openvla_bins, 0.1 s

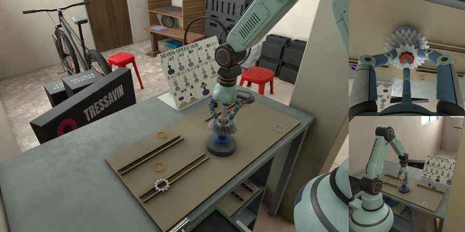R 183 9 862, 3 81 59, -95 22 -24, 49, tips 0 -32 146, 31 16 146, -27 15 147. Base. Camera 1490, -4 -81 -58

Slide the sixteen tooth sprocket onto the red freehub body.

128 128 128 128 128 128 62 128 124 130 133 131 131 123 131 131 128 128 128
